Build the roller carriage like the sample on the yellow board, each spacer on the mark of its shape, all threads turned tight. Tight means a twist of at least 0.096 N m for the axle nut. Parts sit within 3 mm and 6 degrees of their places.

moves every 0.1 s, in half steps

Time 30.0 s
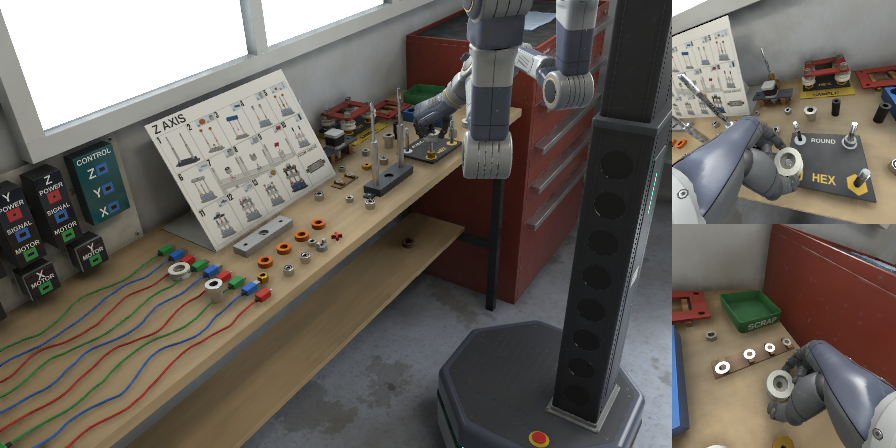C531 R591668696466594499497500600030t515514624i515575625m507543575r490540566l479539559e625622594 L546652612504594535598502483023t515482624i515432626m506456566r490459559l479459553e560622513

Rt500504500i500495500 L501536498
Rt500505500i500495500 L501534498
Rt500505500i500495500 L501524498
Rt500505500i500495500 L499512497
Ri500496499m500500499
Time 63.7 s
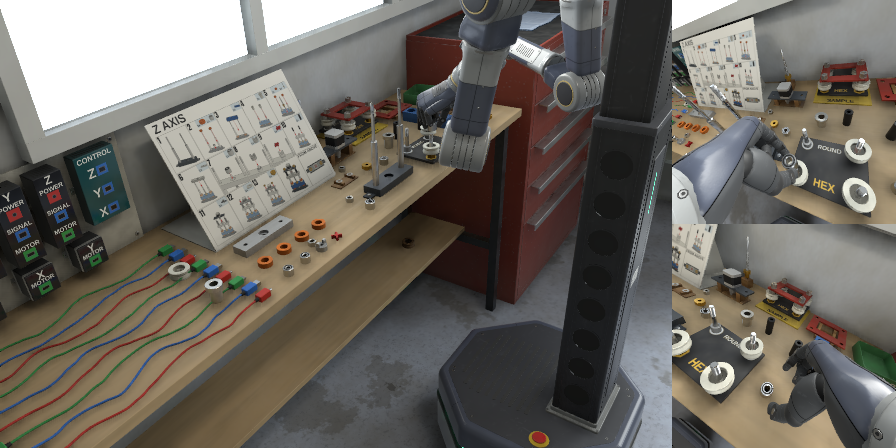C531 R569659656484594470412500547033t514513624i515580626m506544574r490540566l479539560e631622592 L546644611500594534600500500011t516473624i516440626m506455563r490457556l478458551e551621523

R493532483i500495499 L498510499t500488497i502512496
R493534483t500504500i500494500 L498510499
R496528487i500494500 L499510497
R497518492t500503500 L501510498
R498510495t500504500i500494500 L501512498
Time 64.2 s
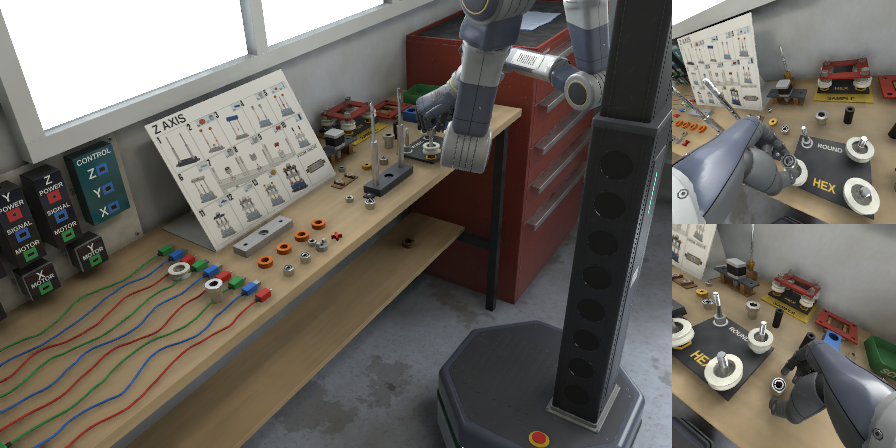C531 R568667653484594470411500547023t515519624i515572626m506544574r490540566l479539560e637621591 L546647612500594534600500500011t516473624i516440626m506455563r490457556l478458551e552621522

Ri500494500 L501516498
Rt500504500i500494500 L499524497
Rt500504500i500494500 L501534498
Rt500504500i500494500 L502532496
Rt500504500i501494500 L501518498
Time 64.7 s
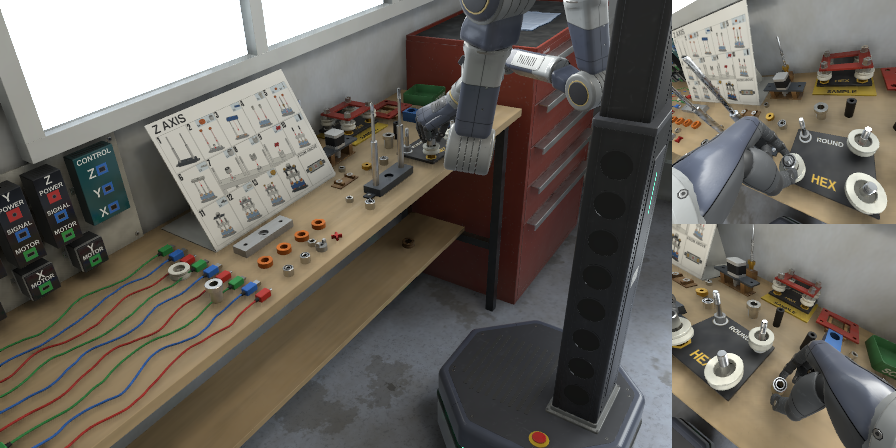C531 R567667653484594470412500547013t515525624i515563626m506544574r490540566l479539560e638621591 L546655612500594534600500500011t516473624i516440626m506455563r490457556l478458551e553621519

Rt500504500i501494500
Rt500501500i500497499
Rt501506499i501493498m500500499r500500499l500501499
Rt501511497i502490496m500500497r500500497l501500497
Rt501513497i502489496
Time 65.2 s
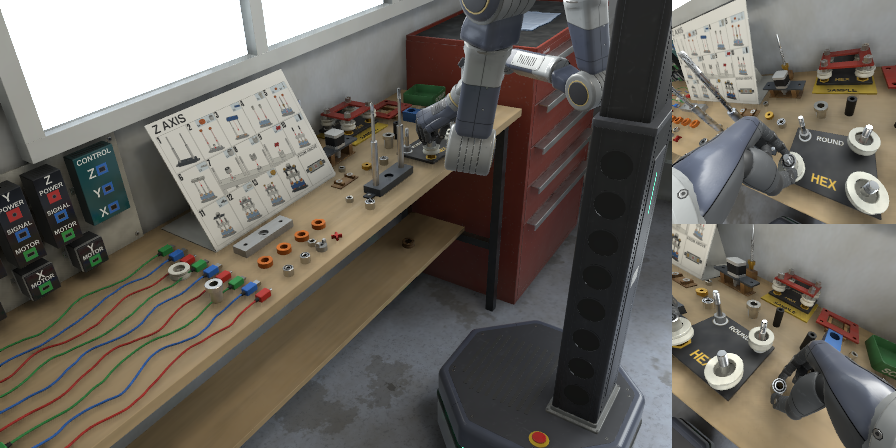C531 R567667653484594470412500547011t515526624i516560626m506544573r490540565l479539559e638621591 L546655612500594534600500500011t516473624i516440626m506455563r490457556l478458551e553621519

Rt501513497i502488496m500500497r500500497l501500497 L501500498t500494499i501506498
Rm500500497r500500497l501500497 Lt501500500i500501500
R500488496m500500497e512498504 L502490496t500502500i500499500
R500472491m500500497r500500497l500500498e516498504 L500468496t500503500i500497500
R497454483500502500500m500500497r500501497l500500498 L499448497t500503500i500496500
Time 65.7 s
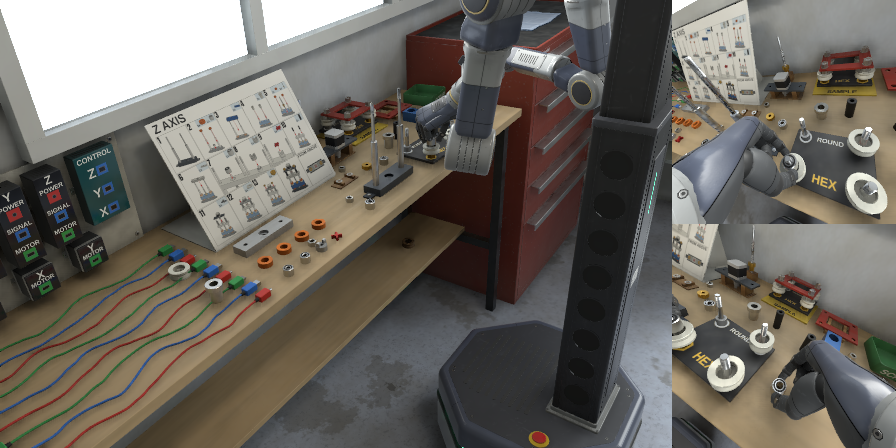C531 R567664652484594470411500547010t515527624i516560625m507544568r490540560l479539555e640621592 L546652612500594534600500500014t516476624i516438626m506455563r490457556l478458551e553621520

R496440473 L496436496t500507500i500489500m500500502r500501502l500501501
R492432462m500500497r500501498l500501498 L490424493500502500500t499514500i499483499m500500504r500504504l500501503
R490430453500502500500 L486410488t499521500i499477499m500500506r500501505
R488438449m500500497r500501498 L480398486500502500500t500515500m500500506r500501503l501501505
R488454449500502500500 L480396486t500507500i500490500m500500506r499499505
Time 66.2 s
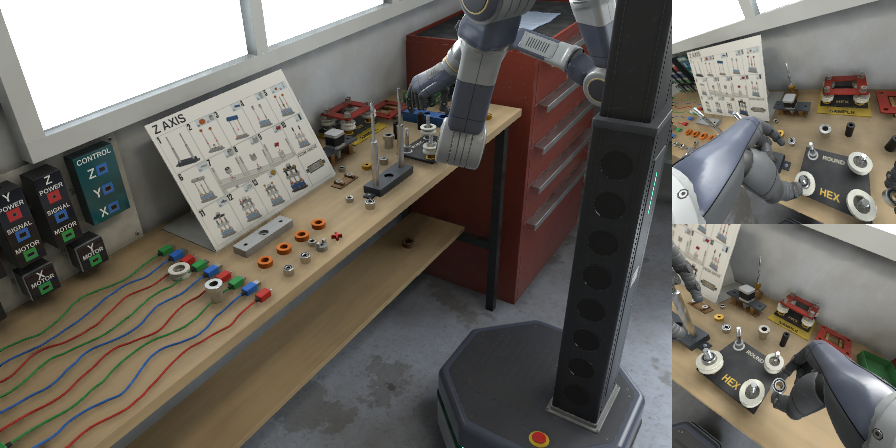C531 R565647642483594470413500549010t515527624i516560625m507544565r490541557l479540552e648618591 L542630610500594535600500499046t515495625i515414625m506455569r490459560l478460555e549620526

R489472454500502500500t502513497m500501498r500501499l500501499 L478408487500502500500m500501505l500500503
R494488468499502502500 L472426484502504501500l500500502
R496496478 L471440481m500501502r500500502l500500502e498494517
R497498483r499501499l500501499 L460448473503504499500e515502505
R499498488500500500500 L438458460503506499500e513506484
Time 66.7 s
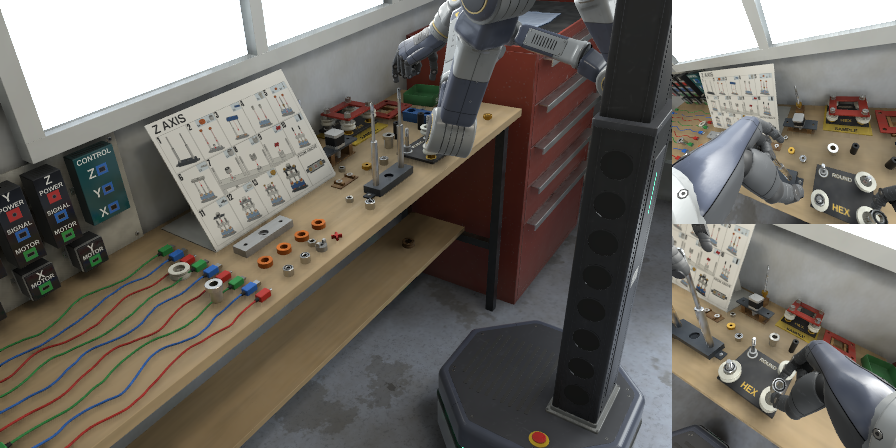C531 R563644634483594470413500550010t516527624i516560626m507545563r490542556l478541551e654616591 L534609605502593536600500496048t515496625i515410626m506457574r490459565l478460559e547618533

R500498496 L419472448503506499500r500501501l501501501
L410484443504506500500
L409492441504504502500
L411498442504504502500
L413502441504502502500
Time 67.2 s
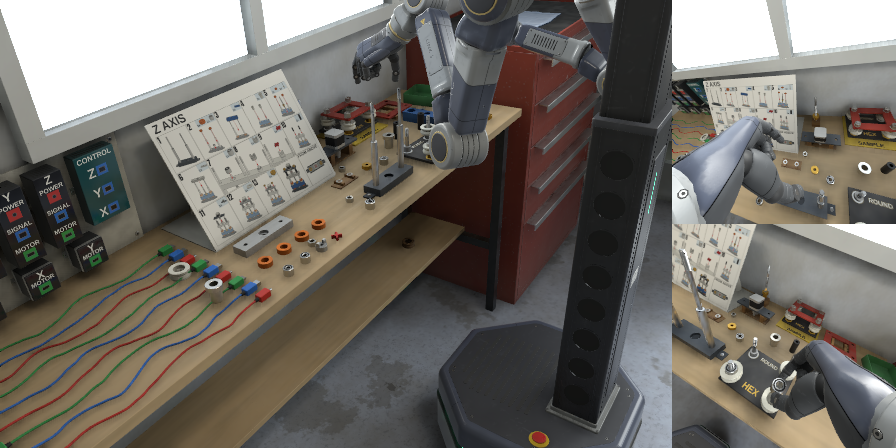C531 R563643633483594470413500550010t516527624i516560626m507545563r490543556l478542550e655616591 L510605590504592538600499490048t515496625i515410626m506457574r490460566l479461560e549620523

L414504439504498500500
L414510439
L416524440504496502500
L421536440504492502500
L425540440504490502500
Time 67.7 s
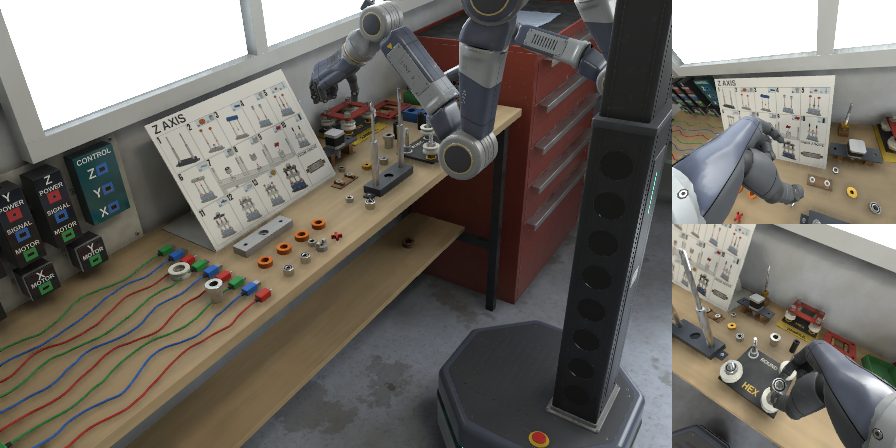C531 R563643633483594470413500550010t516527624i516560626m507545563r490543556l478542550e655616591 L486610573503591542600500493048t515496625i515410626m506457574r490460566l479461560e553621517

L428540439504488500500
L429542437503486499500
L427542436502484501500
L428542434504480502500
L432542434504478502500
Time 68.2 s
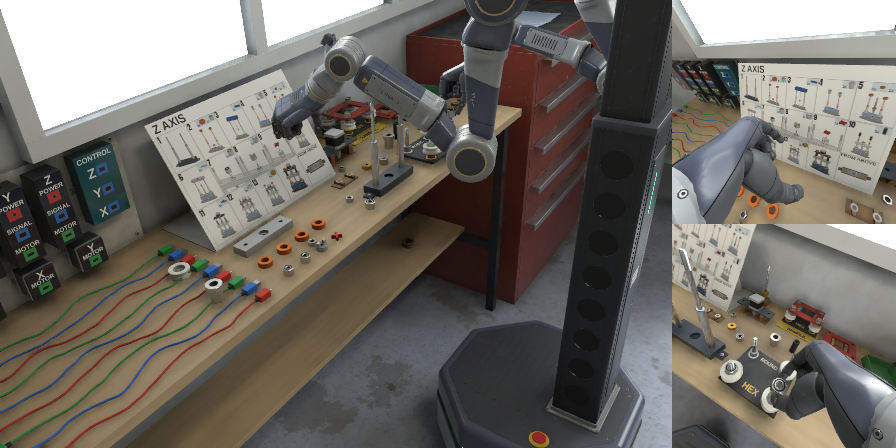C531 R563643633483594470413500550010t516527624i516560626m507545563r490543556l478542550e655616591 L465622556497589545600499507048t515496625i515410626m506457574r490460566l479461560e554622516

L432542434504476502500
L433542433504474502500
L434542431502472501500
L436542432502470501500
L437540430503466504500
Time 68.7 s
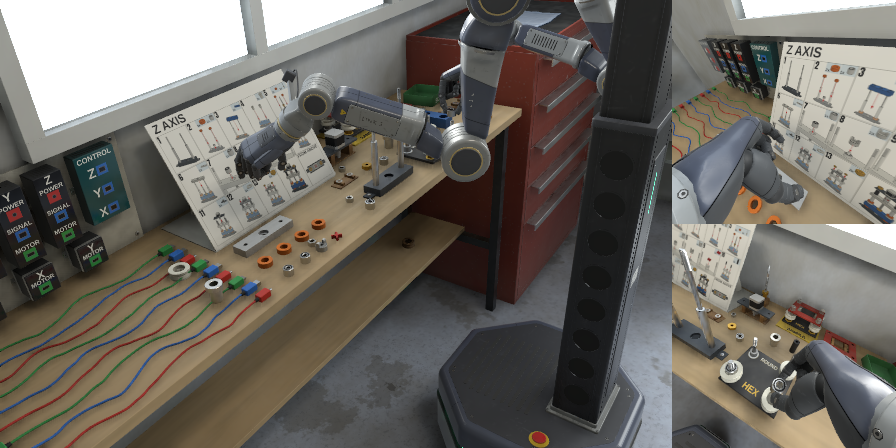C531 R563643633483594470413500550010t516527624i516560626m507545563r490543556l478542550e655616591 L445635537486588545595499532048t515496625i515410626m506457574r490460566l479461560e549621517

L439540429503464504500
L439540429501464503500
L439542429501462503500
L439540429503460504500
L439540429503460504500
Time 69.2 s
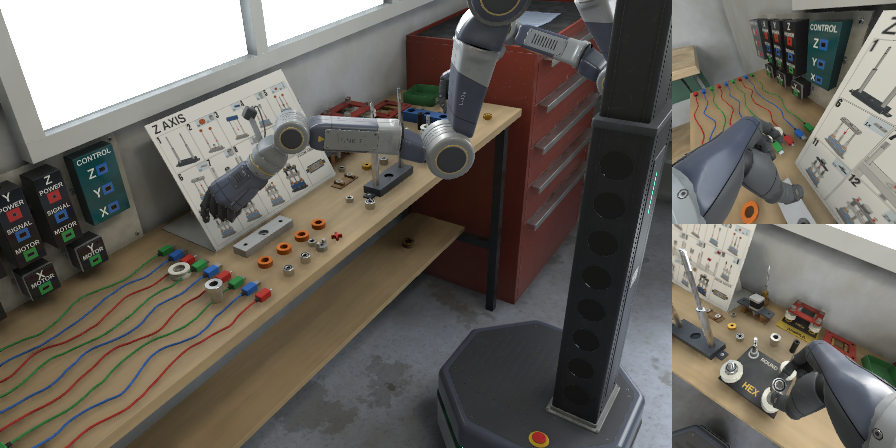C531 R563643633483594470413500550010t516527624i516560626m507545563r490543556l478542550e655616591 L427647517469586540578500563048t515496625i515410626m506457574r490460566l479461560e541619518

L440540427501458503500e449484499
L445538432501460503500
L452536440501464503500
L461532453501470503500
L472524466499478502500
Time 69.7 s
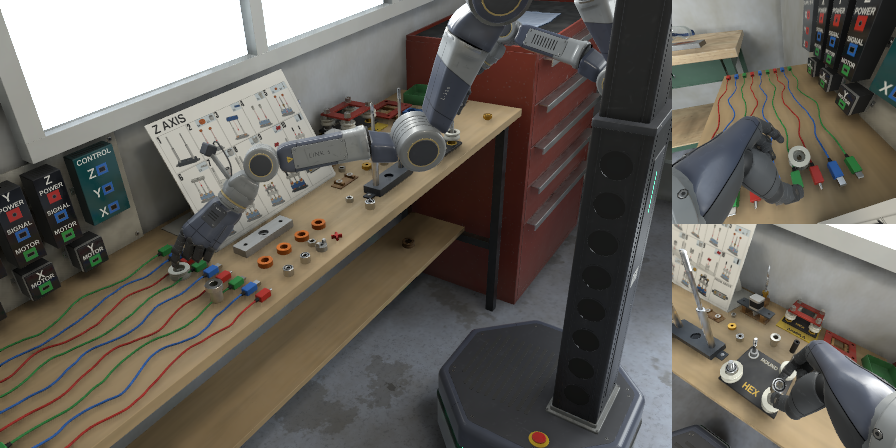C531 R563643633483594470413500550010t516527624i516560626m507545563r490543556l478542550e655616591 L412658499456585528552499585048t515496625i515410626m506457574r490460566l479461560e527614518

L483514480499486502500
hold
L501498498
hold
hold
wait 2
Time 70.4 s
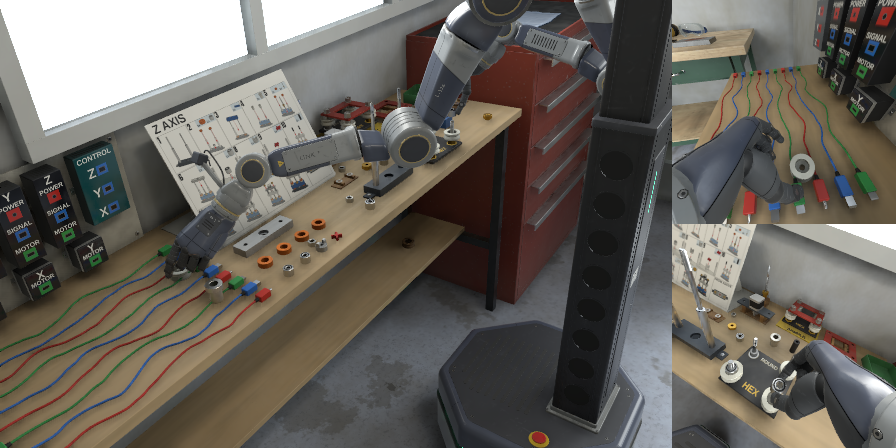C531 R563643633483594470413500550010t516527624i516560626m507545563r490543556l478542550e655616591 L409660497453585525547500588048t515496625i515410626m506457574r490460566l479461560e524612518

R504500502 L502496501
hold
hold
hold
R504508500 L500492500496506494500
R504514500 L496488503493512487500
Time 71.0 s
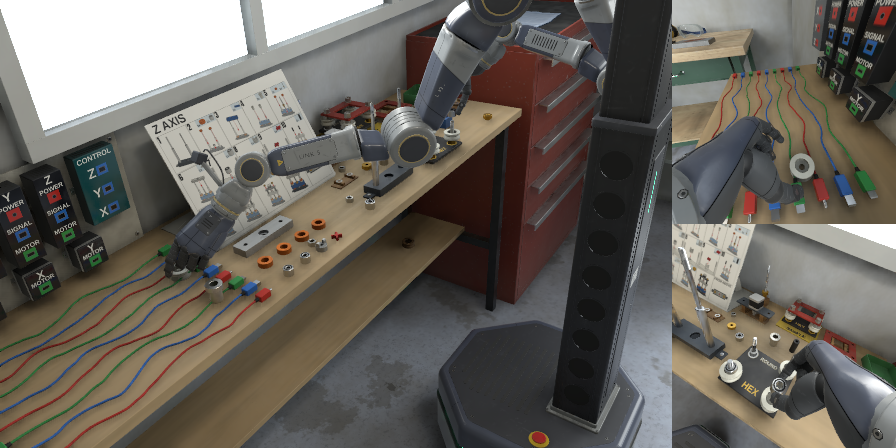C531 R563644633483594470413500550010t516527624i516560626m507545563r490543556l478542550e655616591 L409659497456586525549500587048t515496625i515410626m506457574r490460566l479461560e523612518

R504514500 L493490505490516484500
R503512499 L490496506487518482500
R500510500 L493498505488516483500
R502510501 L496498503493512487500
R503514499 L500498500496506494500
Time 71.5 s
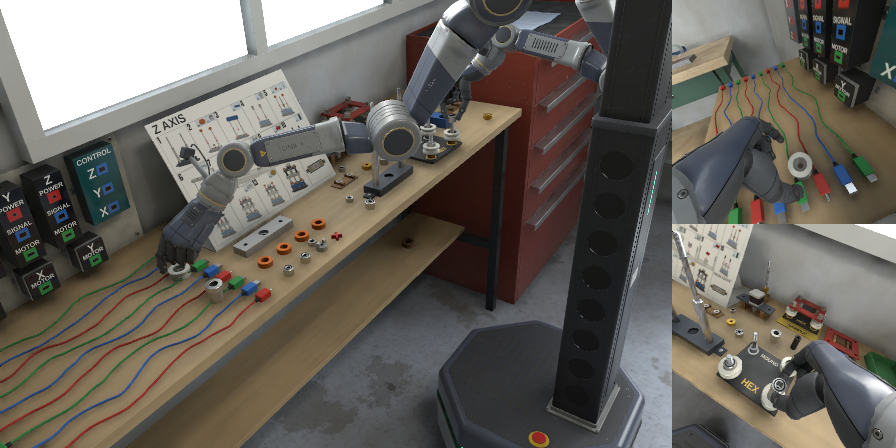C531 R563648633483594470413500550010t516527624i516560626m507545563r490543556l478542550e656615591 L407659498472594522561500579048t515496625i515410626m506457574r490460566l479461560e516607517

R503518499 L500496500498502499500
R503526499
R503530499
R503524499
R502514501 L503498499
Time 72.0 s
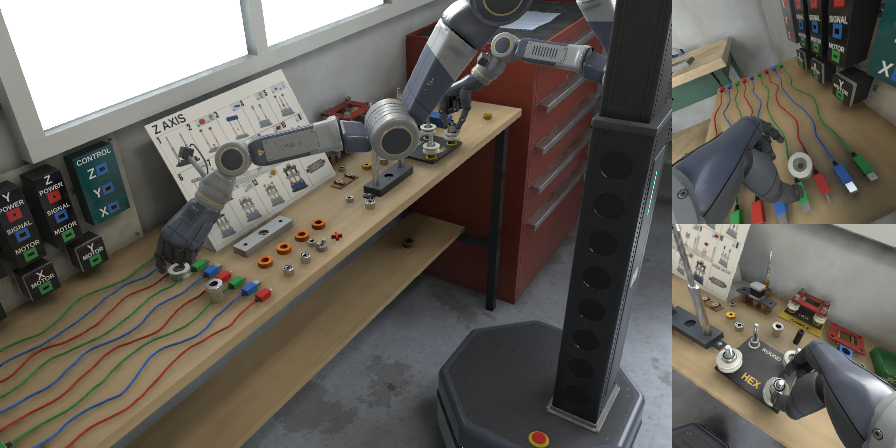C531 R563655633483594470413500550010t515527624i516560626m507545563r490543556l478542550e658615591 L407659498473594521561500579048t515496625i515410626m506457574r490460566l479461560e516607517

R502508501
R503506499
hold
hold
hold
hold
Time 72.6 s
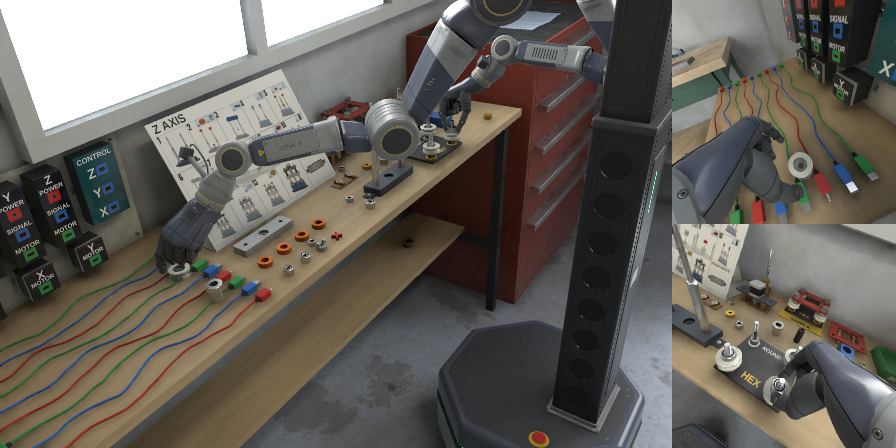C531 R563656633482594470413500550010t516527624i516560626m507545563r490543556l478542550e658615591 L407659498473594521561500579048t515496625i515410626m506457574r490460566l479461560e516607517

L497514505t500497500i500503500
L493530510i500504500
L490536511t500497500i500504500
L491532509t500497500i500504500
L496522504t500497500i500504500
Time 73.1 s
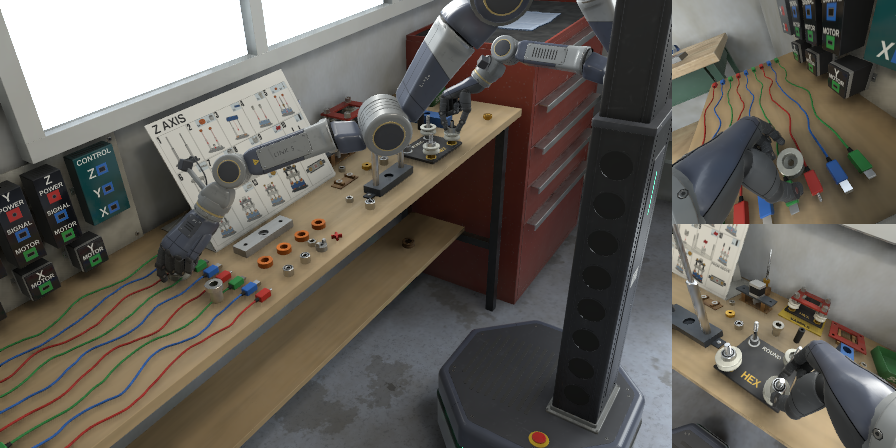C531 R563656633482594470413500550010t516527624i516560626m507545563r490543556l478542550e658615591 L404667500473594521562500579041t516492625i515416626m506457574r490460566l479461560e512604516

L499514502t499497500i500505500
L502506501t499497500i500505500
Lt499497500i500505500
Lt498497500i500505500
Lt498496500i500505500
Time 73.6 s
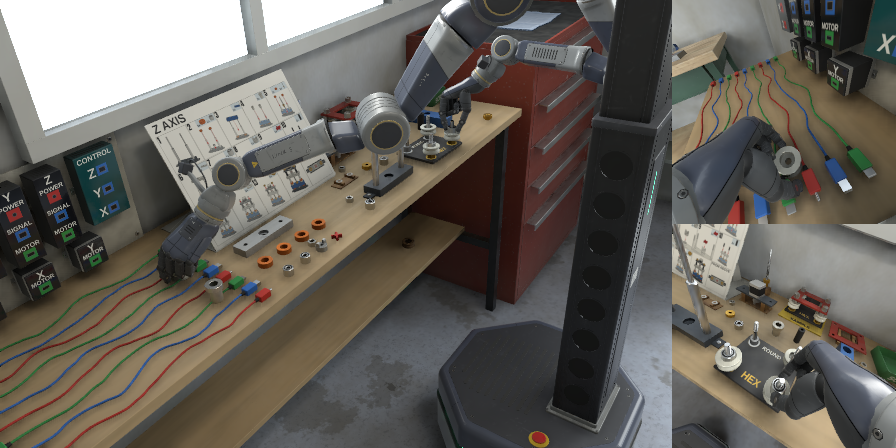C531 R563656633482594470413500550010t516527624i516560626m507545563r490543556l478542550e658615591 L404668501473594521561500579035t517490625i515423626m506457574r490460566l479461560e511603516

Li500505500
Lt499496500i500506500
Lt499496500i500506500
Lt499495500i500506500
Lt498495500i500506500
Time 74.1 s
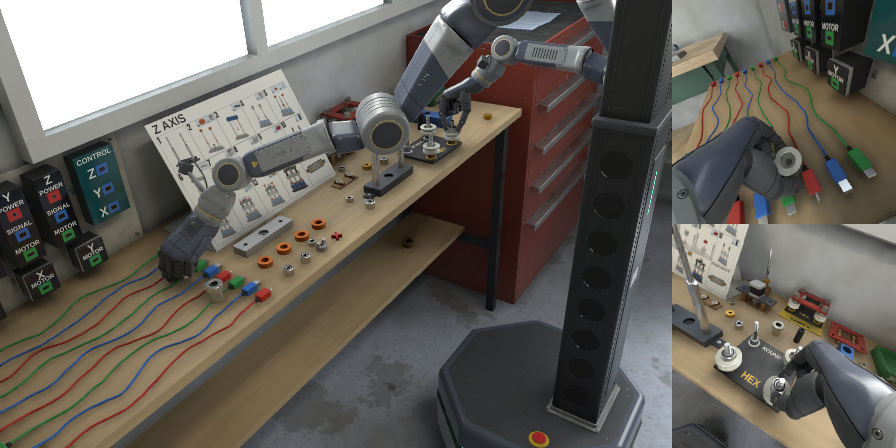C531 R563656633482594470413500550010t516527624i516560626m507545563r490543556l478542550e658615591 L404668500473594521561500579028t517486625i515429626m506457574r490460566l479461560e512603516

Lt498495500i500501500
Lt498494499
Ri501489497r500501500 Lt498494499
Rt501510498i501492498 L506496501t498498499i500503499
Rt500503499i500497499r500501500 L521482508500504500500t499495499i501508498m500500499l500500499
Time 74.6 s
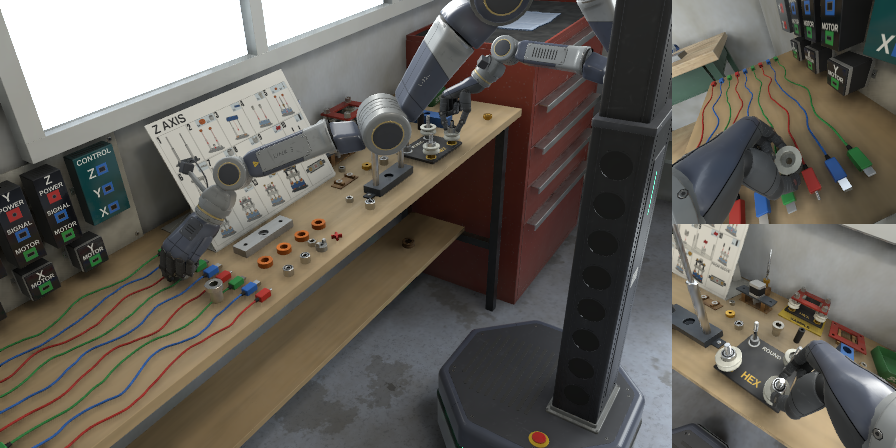C531 R563656633483594470413500550010t516527624i516560626m507545563r490543556l478542550e658615591 L405667501473594521562500579024t517481624i515428626m506457574r490460566l479461560e512604516

Rt500499500i500501500r500499500 L539462515500506500500t498492499i501514497m500500497r500500497l500500498
R503504499t500498500i500502500r500499500 L559446525500510500500t498491499i502518496l501500497
R503502499t500497500i500503500 L573442541501512498500t499492499i502519497m500500497r500500497
R504484500t500496500i500504500 L577446557499514497500t500496499i501513497m500500497r500500497l501499497
R503462504t500488500i500516499m500499505r500500503l501498502 L570446562498514499500t500496499i500505499m500500497r500500497
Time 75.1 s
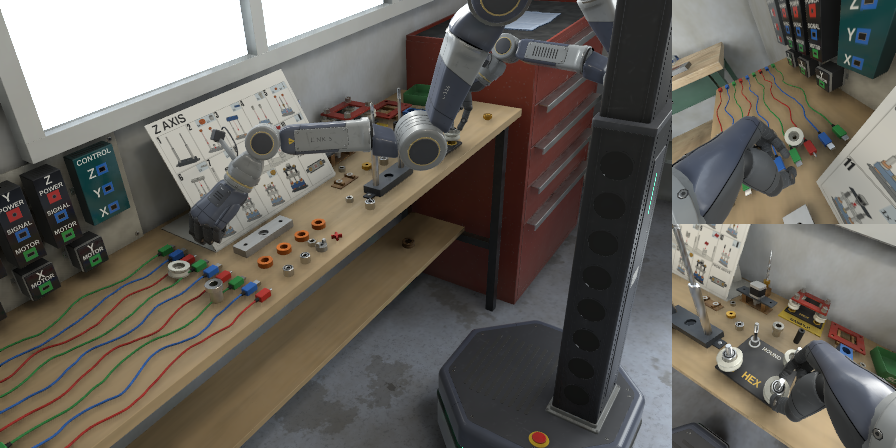C531 R564653633483594470413500550017t515522624i516564626m507545563r490542556l478542550e658615591 L422654510476594522569500573006t516471623i516443623m506457570r490460562l479461556e529615520

R497454519504494497500t500489500i500517499m500499504r500499503l501498505 L565450566500514500500t500495499i500504499m500500497r500500497l500500498
R496460534509488496500t500493500i500513500m500498508r500498507l500499504 L561452569501514498500t499501502i499496503m500500505r500500505l500501504
R497464550512480495500i500504500m500499507r500500505l500499506 L560454573501512498500t499501502i499496503
R497464563514476494500r500499503 L560456577500512500500t499499501i499498502l500500504
R496468561514476494500t500501500m499501503r500500502l501499504 L561460580500514500500t500495500i500504500
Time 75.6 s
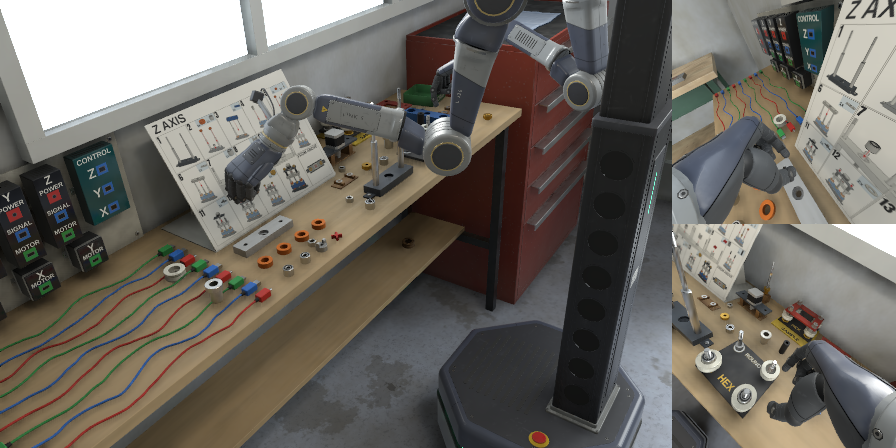C531 R562643647491597478406499535032t515514624i516579625m507543573r490541563l478539558e637621592 L439642530479595525577500564005t515469624i516441625m507457574r490460566l479461559e543619521

R497474550512478495500r500500502 L563464579499514497500t500495500i500505500
R499480538509484496500r500500502 L563464579499514497500t500496500i500504500
R501486530508488497500i499500500m500500501r500500502 L563464579500512500500t500496500i501505500
R503492517 L565468580500512500500t500496500i501505500
L564476582499512497500t500496500
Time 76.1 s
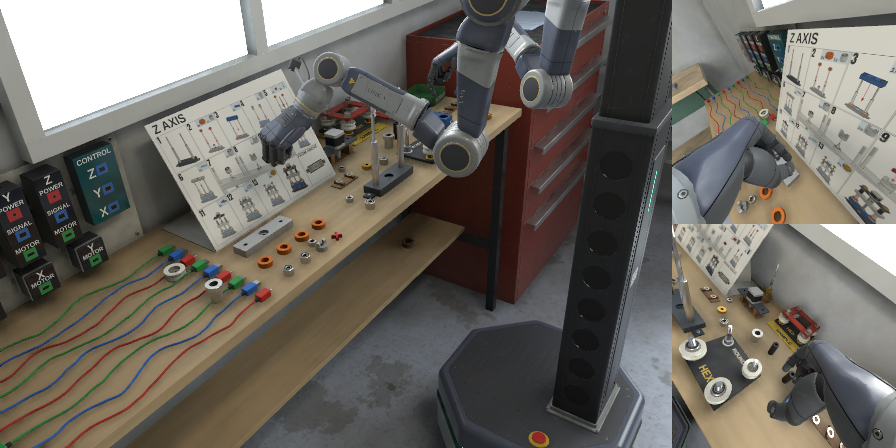C531 R562639655496598483403500524032t515514624i515579625m506543574r490541566l479539560e612621595 L456633552483595526584500554000t515462624i517448626m507457574r490460566l479461560e550621521

L564486582497512496500t500496500
L564494582498512499500t500496500
L562500581498512499500t500495500
L565502580497512496500t500496498i500506498r500500499
L565500580497512496500t501495498i501506498m500500497r500500497l500500498
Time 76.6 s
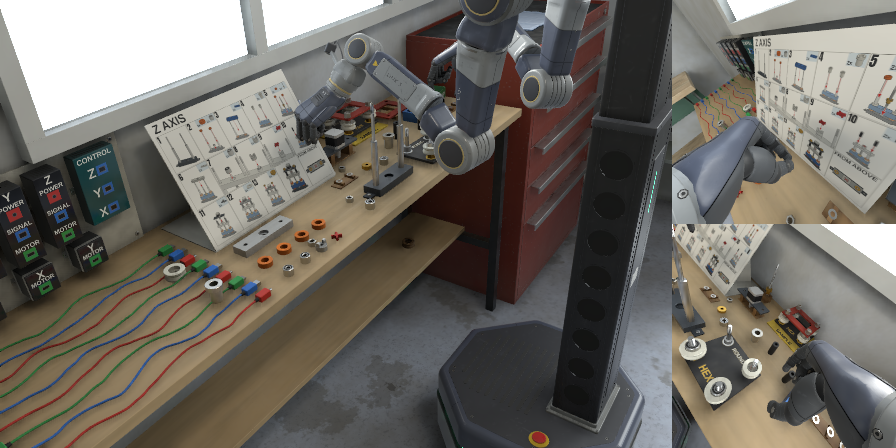C531 R562639655496599483403500524032t515514624i515579625m506543574r490541566l479539560e612621595 L474633575488596525589500545000t515460624i517448626m507457574r490460566l479461559e551621522

L562500581496512498500i501506498l501500497
L561500583496512498500m500500497r500500497
L561500583496510498500m500500497r500499498l501499498
L563502583496510498500r500499498
L564502582496512498500t501496499m500500498r500499498l500499499
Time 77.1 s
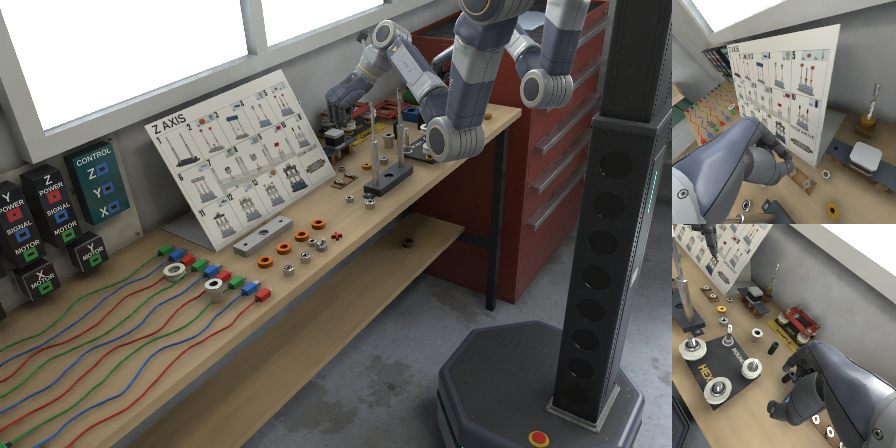C531 R562639655496599483403500524032t515514624i515579625m506543574r490541566l479539560e612621595 L491633599491597522594501535000t515460624i517449625m507456569r490459562l479460556e548619530

L566500578497512496500i501504499l500500499e484484541
L569500577497510496500t500496499l500500499e485484544
L571502572498510499500
L574508566500512500500
L576524558504512500500
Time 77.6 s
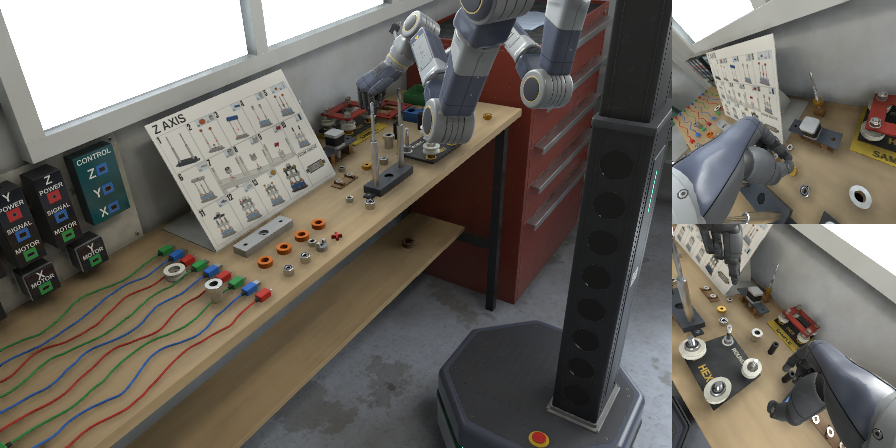C531 R562639655496598483403500524032t515514624i515579625m506543574r490541566l479539560e612621595 L511635619494598521597500525000t515460624i517449626m507456568r490459561l479460555e546615542

L576538549506510501500
L575536529511510501500
L572526509514510503500t500496498
L562522493514506503500
L547518486513504502500
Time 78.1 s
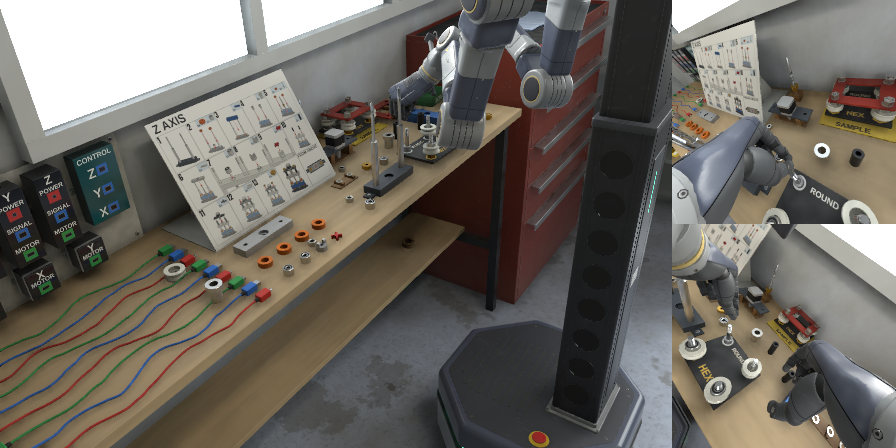C531 R562639655496598483403500524032t515514624i515579625m506543574r490541566l479539560e612621595 L530644625494595531598500518000t515461624i517449625m507456568r490459561l479460555e552617539

L526510488509502500500i500503499
Lt500496499
hold
hold
Lt501496499
R500498496
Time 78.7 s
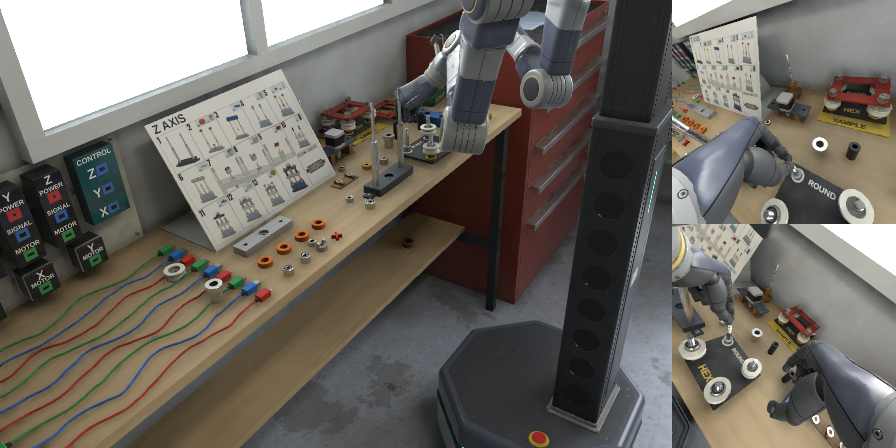C531 R562639655496598483403500524032t515514624i515579625m506543574r490541566l479539560e612621595 L532644624494594534598500517000t515461624i517450625m507456568r490459561l479460555e553618536

R501498494 L500498496
hold
Lt500497498i501502499
hold
hold
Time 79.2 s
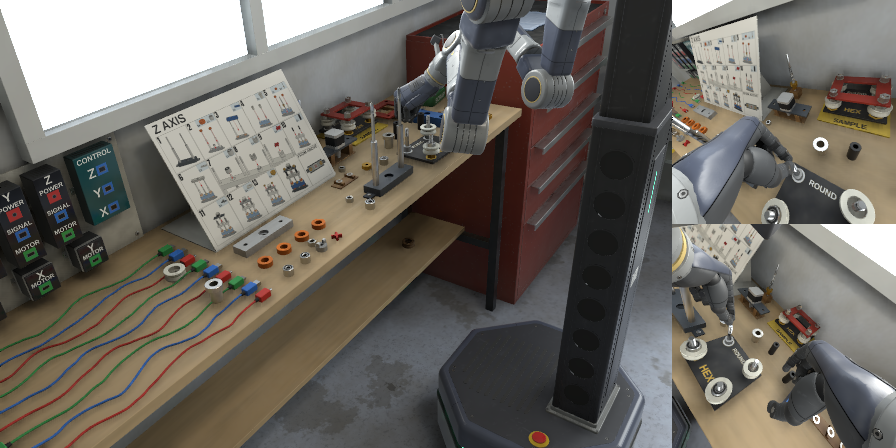C531 R562639655496598483403500524032t515514624i515579625m506543574r490541566l479539560e613621595 L532644624494594534598500517000t515462624i518451625m507456568r490459561l479460555e553618536

L500476500497510501500t500496499i500499500
L498448499494520499500t500505501i499489503m500500501r500500501l500500501
L496426496492528498500t500522502i498473504m500500504r500500502l500500502
R496496494 L492412489491534500500t500534500i497460501m500500506
R487488478500504500500 L488408474493536501500t500529499i498470499r500500502l500500502
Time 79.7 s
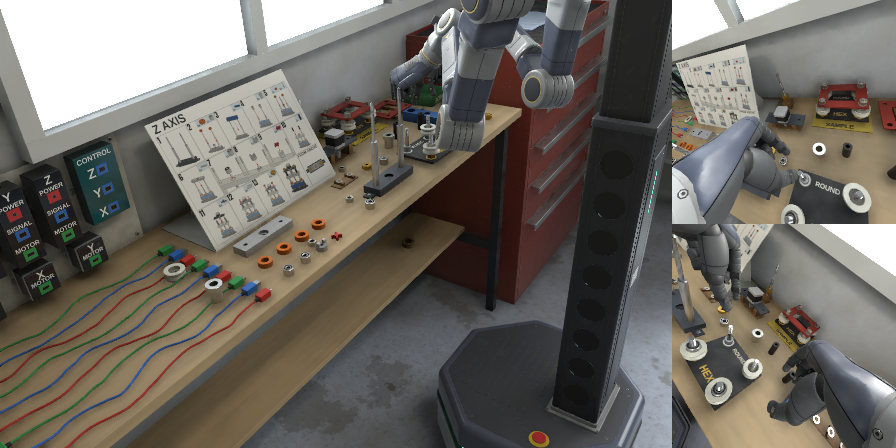C531 R562639655496598483403500524032t515514624i515579625m506543574r490541566l479539560e613621595 L531629623501596529600500497024t515481626i516428629m507457572r490459562l478460557e551617538

R476478459500508500500 L485414454495536502500i499481497r500500502l500500502
R465468440500512500500 L487438428497534501500t500505499r500500502
R456458426500514500500 L489466407500532500500t500501500i500497499r500500502
R451454419500516500500 L491482397504530500500
R450454417500516500500 L493490394506528496500r500501501l501501501
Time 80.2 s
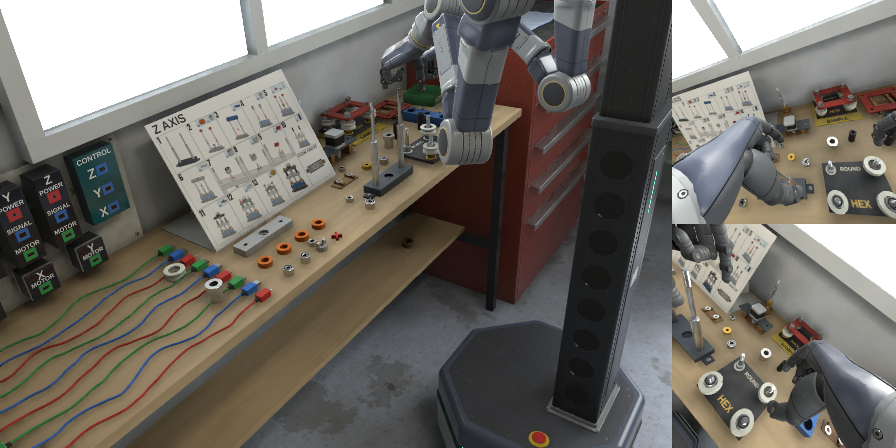C531 R551630638494599484406500535032t515514624i515579625m506543574r490541566l479539560e623622593 L528615603510596526594500466049t515497624i515410626m507456574r490459565l478460558e553621524

R451456419499516502500 L495500394507528495500r500501501
R451454419499518502500e475496487 L498510398509528496500t500499500i500501500
R452456418500518500500 L503524401508526497500
R452458418500518500500 L506536404506524496500
R452462418500518500500 L507542407504522496500
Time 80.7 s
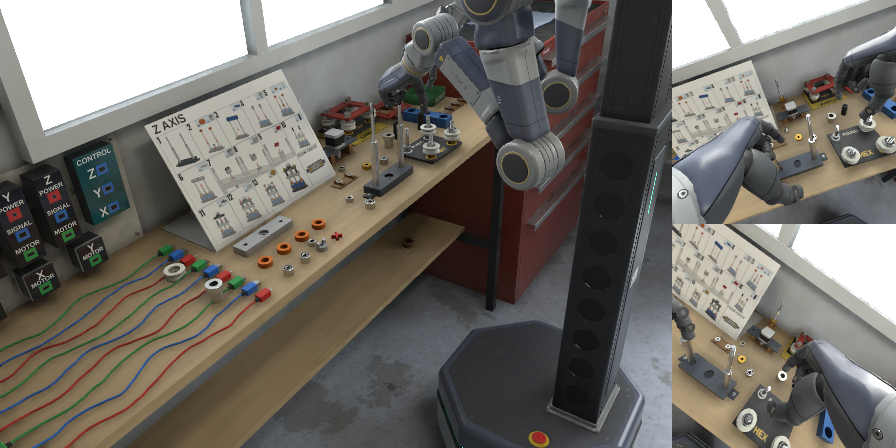C531 R537617616491599486414500551032t515514624i515579625m506543574r490541566l479539560e616621589 L528619574521593530582500443048t515496624i515411626m507456574r490460566l479461559e580618496

R451466415498518499500 L507542407504522497500
R451470415500516500500 L507540405503520499500
R452472413500514500500 L508534403503518499500
R456476410500514500500 L511528403500518500500
R457478407500516500500e464474448 L513528403499518502500
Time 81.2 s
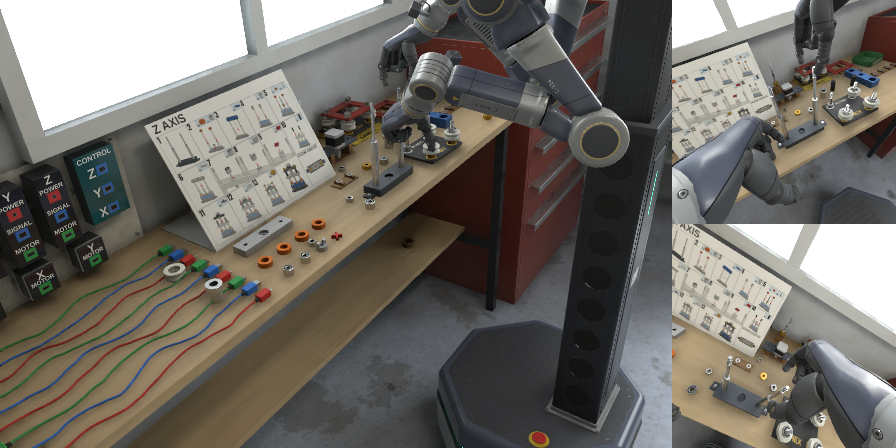C531 R523609591490599487423500563032t515514624i515579625m506543574r490541566l479539560e602616578 L530629547527592527571500429048t515496624i515411626m507456574r490460566l479461559e602605490

R460484406499518502500e469472446 L514528406499516502500
R465492404500520500500e475472452 L514528406496512503500
R469506406500522500500e482472455 L515526413496510504500e517488506
R472520410500524500500 L514522424496510503500
R473550430499520502500 L512518441496508503500
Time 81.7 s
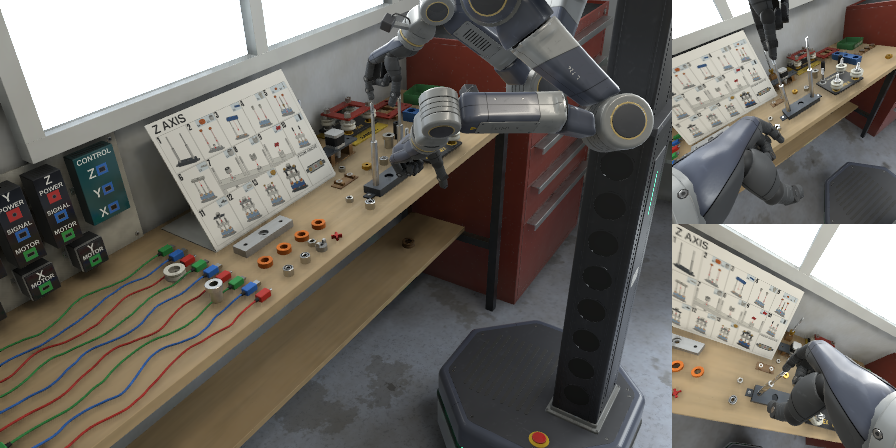C531 R513609565487599490437500578032t515514624i515579625m506543574r490541566l479539560e596608565 L533637522528593523562500422048t515496624i515411626m507456574r490460566l479461559e608601491

R476576454499516502500 L509514460496506503500
R483594476498516499500 L505506480
R488600489497518501500 L503500495
R493604496499518502500 L502500501
R496602500499518502500
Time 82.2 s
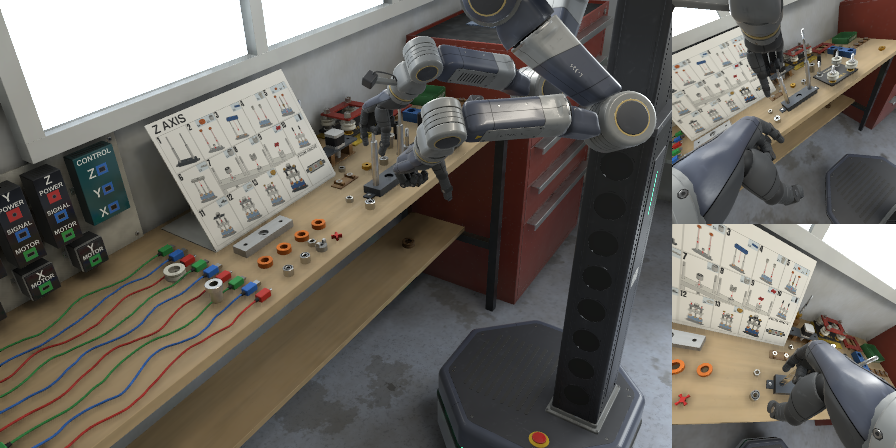C531 R508635558485599492451500587032t515514624i515579625m506543574r490541566l479539560e598610566 L534639516527594520560500420048t515496624i515411626m507456574r490460566l479461559e609600490

R495592502499516502500
R496582503500514500500
R498566504500510500500
R497548501499508502500
R499526502
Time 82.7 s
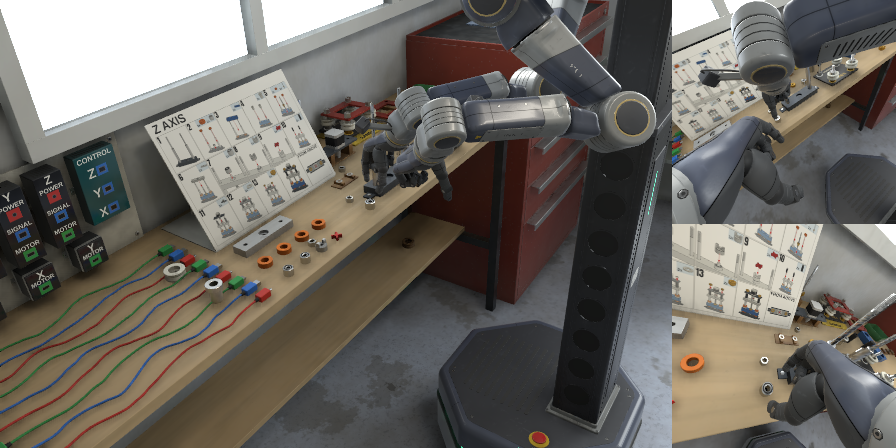C531 R506656558484599494462500592032t515514624i515579625m506543574r490541566l479539560e598610567 L534639516527594520560500420048t515496624i515411626m507456574r490460566l479461559e609600490

hold
R502498501
hold
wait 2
L503500504
R503498504
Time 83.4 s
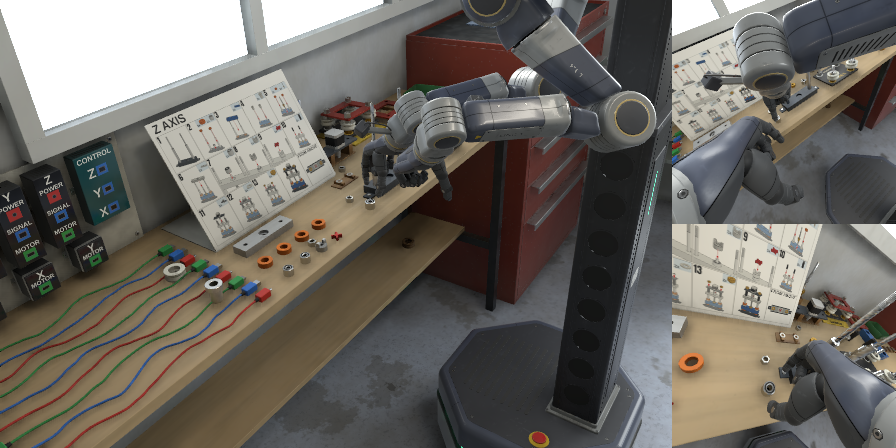C531 R506657558484598494462500593032t515514624i515579625m506543574r490541566l479539560e597610567 L534639517527594520560500420048t515496624i515411626m507456574r490460566l479461559e609600490

hold
hold
hold
R499516502t499505500i500495500 L488504492500492500500t500497500i500501500
R495534502 L471510481500482500500t500492500i500505500m500500498r500500499l500500499
R494538499t500505500i501495500 L459512475500476500500t500497500i500501500m499500500r499500500l500500501
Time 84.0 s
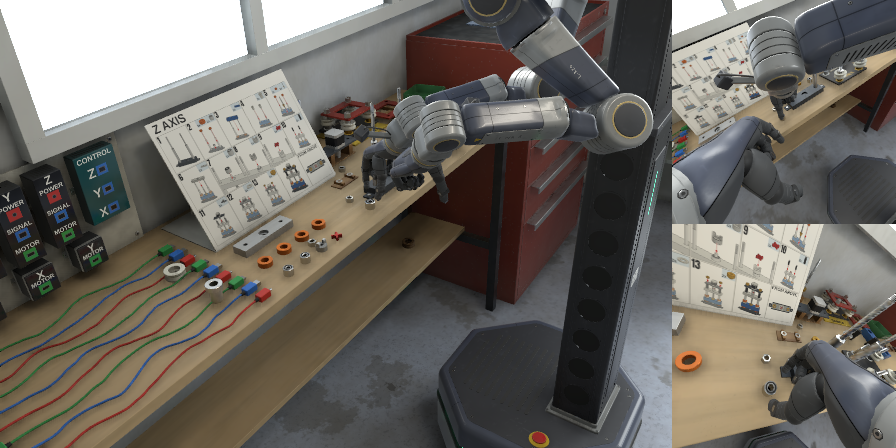C531 R506661559484598494462500593027t515518624i515576625m506543574r490541566l479539560e597610568 L531640515526594522566500424044t515493624i515412626m507456574r490460566l479461559e607602491

R496534498t500504500i500495500 L454514472500474500500t500494500i500505500m500500499r500500499l500500499
R498524499t500504500i500495500 L454514472500474500500t500503500i500499500m500500501r500500501l500500501
R500514500t500504500i500496500 L455512473500474500500
Rt500504500i500495500 L463512477499478502500
R502500501t500504500i500495500 L470510480499482502500
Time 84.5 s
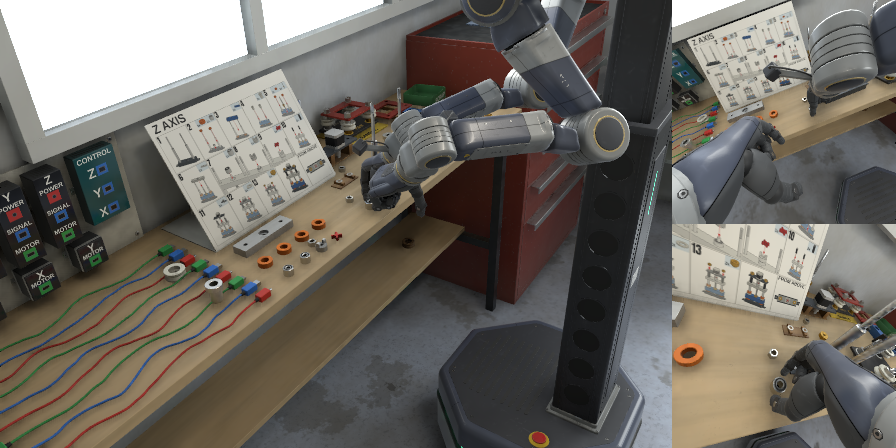C531 R504667558484598494462500593018t515523624i515570625m506543574r490541566l479539560e595609568 L518644507520594528582500442043t515493624i515413626m506456574r490460566l479461560e600608494

Rt500504500i500495500 L479506485500486500500
Rt500505500i500495500 L487504491500490500500
Rt500505500i500495500
Rt500505500i500495500 L500498500
Rt500501499i500498499
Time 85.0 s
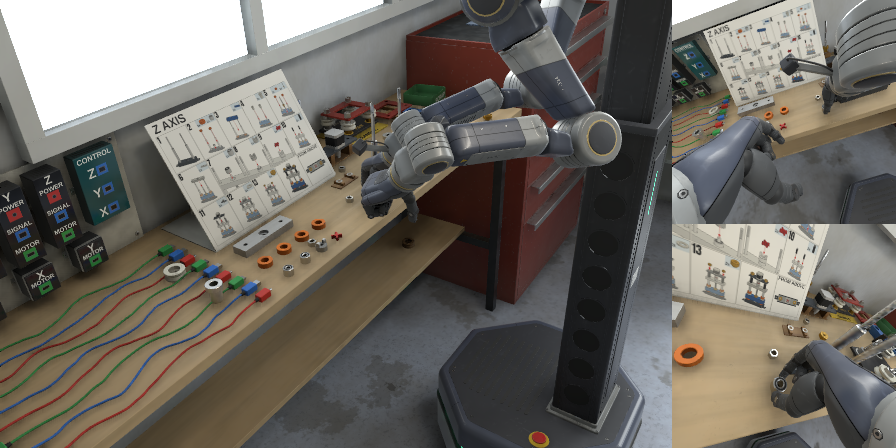C531 R504667558484598494462500593010t515528625i515564626m506543574r490541566l479539560e595609568 L514645505518594530586500449044t515494624i515413626m506456574r490460567l479461560e598610495

Rt501505498i501494498m500500499r500500499l500500499
R502496501t501510497i501490497m500500497r500500497l501500498
R502474501t501512497i501489497l501500497e505498491
R504446500m500500497r500500497
R504422500500502500500m500500497r500500497l501500497
